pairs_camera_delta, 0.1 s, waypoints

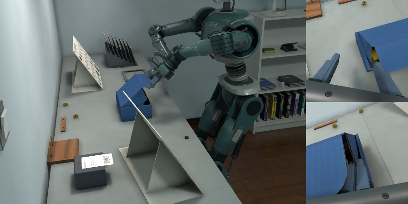R -77 -95 1927, -82 56 6, -15 -32 94, 2. L -7 -82 1662, -65 68 34, 27 -22 94, 68. Base. Camera 786, -4 -92 -40

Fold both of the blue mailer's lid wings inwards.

R: position x=-1 y=+0 z=+0 rotation rx=-0.1 ry=+0.7 rz=-0.9 grip=-2 | L: position x=-20 y=-24 z=+33 rotation rx=-7.6 ry=+19.7 rz=-2.4 | base forward=+0 left=+0 turn_left=+0.0
